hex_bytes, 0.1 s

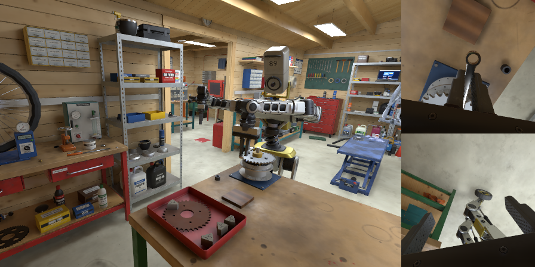R 11 289 1430, 0 100 0, 6 0 100, 110. L 203 319 884, -4 100 -5, -85 -1 52, 12. Base. Camera 500, 1 26 97, 100 -3 0

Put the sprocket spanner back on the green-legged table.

8008008008008008000087F470E7DD7FE7FA554FF9800800800
